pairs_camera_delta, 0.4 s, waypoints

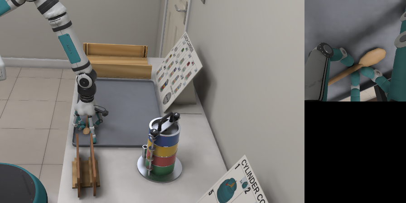R -291 115 1635, -10 84 53, -99 -3 -13, 21, tips 0 -18 132, 112 -36 130, 11 15 132, -11 15 132, -113 -37 129. Base. Camera 997, 9 -84 -53

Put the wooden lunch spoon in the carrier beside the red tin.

position x=-1 y=+1 z=+1 grip=-8 thumb thumb_x=+0 thumb_y=+4 thumb_z=+1 index index_x=+2 index_y=+0 index_z=-2 middle middle_x=-3 middle_y=-3 middle_z=+1 ring ring_x=+3 ring_y=-4 ring_z=+0 little little_x=+0 little_y=+0 little_z=+0
